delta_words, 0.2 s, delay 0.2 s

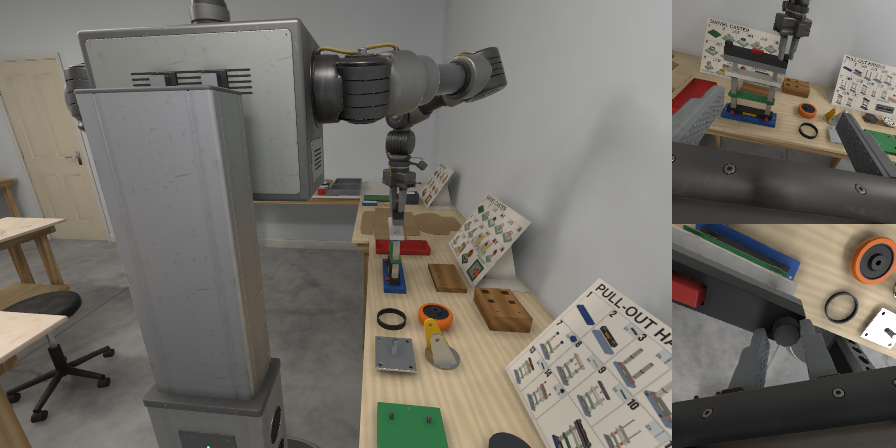R 199 275 961, 0 100 0, 50 0 -87, 31. L -237 171 1025, 98 15 -11, -11 0 -99, 110. Base. Camera 1353, -1 33 95, 100 2 0

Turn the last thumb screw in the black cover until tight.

R right 1 near 1 ccw 48 L right 0 B500500500
